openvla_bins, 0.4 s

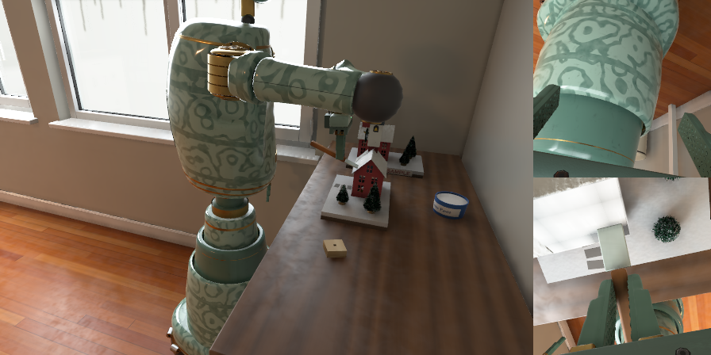R 209 -67 969, 5 92 40, -33 39 -86, 13. L -56 91 1479, -7 98 -18, 100 6 -7, 110. Base. Camera 1323, 1 -91 -41

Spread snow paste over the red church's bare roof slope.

129 126 135 128 128 128 1 128 128 128 128 128 128 255 128 128 128
